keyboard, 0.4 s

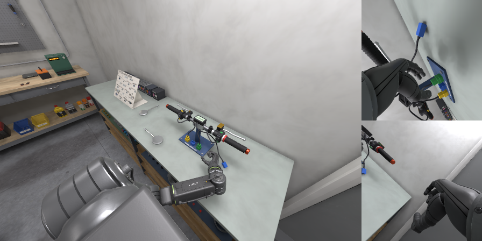R 385 532 15, 30 77 56, 37 -64 67, 31, tips 12 9 91, 13 69 91, 5 36 62, -8 34 55, -18 32 50. L 144 612 409, -54 34 77, -83 -7 -56, 36, tips 12 -15 104, 20 -64 106, 5 -64 106, -8 -34 55, -18 -33 49. Base. Head 43 40. Camera 692, 0 64 77, 100 0 0

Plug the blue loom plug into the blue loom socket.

R> x1 L> r4 s19 e1 middle 0 1 0
